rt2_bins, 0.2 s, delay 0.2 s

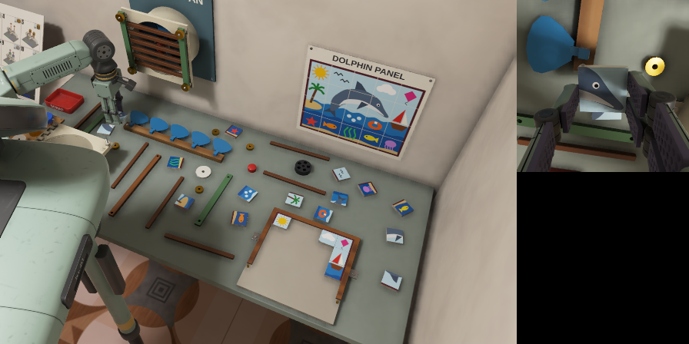R 698 0 88, 1 1 -100, -99 16 -1, 44. Base. Camera -331 -467 1040, 65 0 -76, 5 -100 4

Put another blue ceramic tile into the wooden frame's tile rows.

0 98 98 127 129 129 172 173 128 128 128
